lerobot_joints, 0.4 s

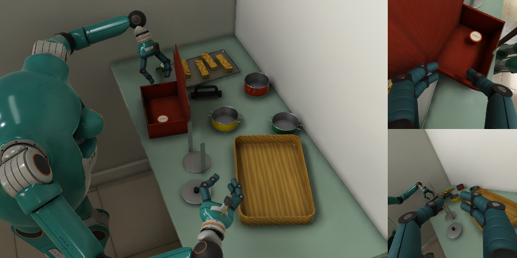R joints 40 40 14 83 114 -83 53, 534 -238 1089, 25 97 -7, 90 -26 -36, 30, tips 0 -24 145, 12 23 147, -12 23 147. L joints -5 60 28 99 97 -87 29, 346 468 886, 30 -53 -79, -84 -54 4, 51, tips 0 35 146, 12 -34 146, -12 -33 146. Torso joints 473. Base. Camera 437 -1074 2151, 2 70 -71, 100 -5 -2
{"right_j1.pos": 40.5, "right_j2.pos": 39.6, "right_j3.pos": 13.8, "right_j4.pos": 83.1, "right_j5.pos": 113.9, "right_j6.pos": -83.4, "right_j7.pos": 52.5, "right_grip.pos": 24, "right_thumb_x.pos": 0.0, "right_thumb_y.pos": -24.1, "right_thumb_z.pos": 145.3, "right_index_x.pos": 11.5, "right_index_y.pos": 22.7, "right_index_z.pos": 146.5, "right_middle_x.pos": -11.5, "right_middle_y.pos": 22.7, "right_middle_z.pos": 146.5, "left_j1.pos": -5.3, "left_j2.pos": 59.6, "left_j3.pos": 28.2, "left_j4.pos": 98.8, "left_j5.pos": 97.1, "left_j6.pos": -87.3, "left_j7.pos": 28.9, "left_grip.pos": 41, "left_thumb_x.pos": 0.0, "left_thumb_y.pos": 35.0, "left_thumb_z.pos": 145.9, "left_index_x.pos": 11.5, "left_index_y.pos": -33.7, "left_index_z.pos": 146.2, "left_middle_x.pos": -11.5, "left_middle_y.pos": -33.4, "left_middle_z.pos": 146.3, "t1.pos": 472.6, "forward.pos": 0.0, "left.pos": 0.0, "turn_left.pos": 0.0}

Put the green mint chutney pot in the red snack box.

{"right_j1.pos": 40.5, "right_j2.pos": 39.6, "right_j3.pos": 13.8, "right_j4.pos": 83.1, "right_j5.pos": 113.9, "right_j6.pos": -83.5, "right_j7.pos": 52.5, "right_grip.pos": 24, "right_thumb_x.pos": 0.0, "right_thumb_y.pos": -24.4, "right_thumb_z.pos": 145.3, "right_index_x.pos": 11.5, "right_index_y.pos": 22.9, "right_index_z.pos": 146.3, "right_middle_x.pos": -11.5, "right_middle_y.pos": 22.9, "right_middle_z.pos": 146.3, "left_j1.pos": -8.1, "left_j2.pos": 60.2, "left_j3.pos": 31.8, "left_j4.pos": 93.3, "left_j5.pos": 90.7, "left_j6.pos": -81.9, "left_j7.pos": 36.5, "left_grip.pos": 41, "left_thumb_x.pos": 0.0, "left_thumb_y.pos": 35.3, "left_thumb_z.pos": 146.0, "left_index_x.pos": 11.5, "left_index_y.pos": -34.2, "left_index_z.pos": 146.3, "left_middle_x.pos": -11.5, "left_middle_y.pos": -33.1, "left_middle_z.pos": 146.3, "t1.pos": 472.6, "forward.pos": -0.2, "left.pos": 0.0, "turn_left.pos": 0.0}
